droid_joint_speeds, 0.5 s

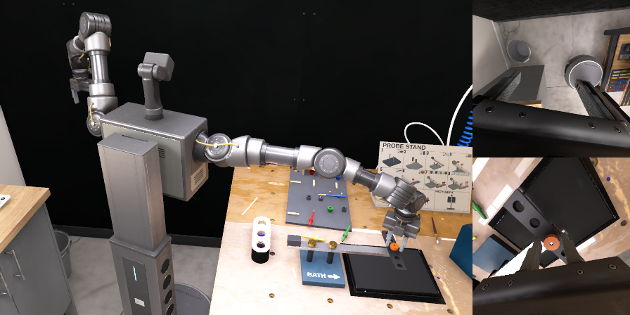R joints 136 79 108 30 53 57 -27, 152 -907 133, 0 0 -100, -18 -98 0, 37. L joints 159 10 118 116 19 44 132, 308 576 344, 0 0 -100, 0 -100 0, 110. Torso joints 780. Base. Camera -1000 -755 1083, 79 32 -51, 39 -92 2

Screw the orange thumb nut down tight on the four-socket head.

[-0.19, 0.10, 0.22, -0.23, 0.13, 0.11, -1.14, 0.80, 0.00, 0.00, 0.00, 0.00, 0.00, 0.00, 0.00, 0.00, 0.000, 0.000, 0.000, 0.000]
